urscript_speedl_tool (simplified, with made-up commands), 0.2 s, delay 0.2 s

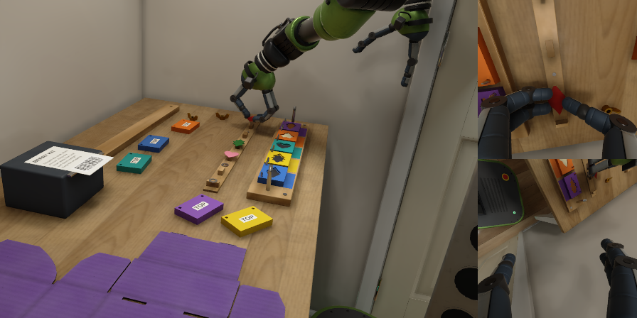R 382 166 1091, -33 91 24, -74 -41 54, 126, tips 0 -75 146, 12 74 147, -12 74 147. L 65 341 1081, -5 100 3, -90 -6 44, 13, tips 0 15 130, 12 -15 131, -12 -16 130. Base. Camera 373, 4 39 92, 100 -9 0

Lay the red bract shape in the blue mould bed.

right: speedl(in_tool([0.002, -0.001, -0.001, 0.00, 0.00, 0.00]), a=5)
right: rq_move(0)
right: set_thumb([0.000, 0.000, 0.000])
right: set_index([0.000, 0.000, 0.000])
right: set_middle([0.000, 0.000, 0.000])
left: speedl(in_tool([0.225, -0.140, -0.013, 0.00, 0.00, 0.00]), a=5)
left: rq_move(232)
left: set_thumb([0.000, 0.000, 0.000])
left: set_index([0.000, 0.000, 0.000])
left: set_middle([0.000, 0.000, 0.000])
set_base([0.000, 0.000, 0.00])
